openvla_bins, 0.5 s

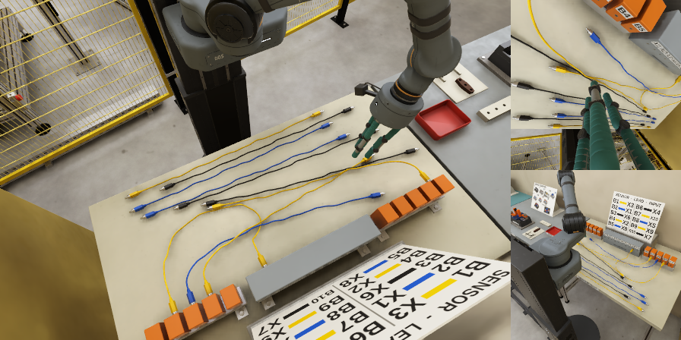R 299 -55 799, -18 57 80, 9 82 -57, 30. Base. Camera 1683, -4 -45 -89

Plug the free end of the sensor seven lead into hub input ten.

128 128 128 128 128 128 60 128 142 128
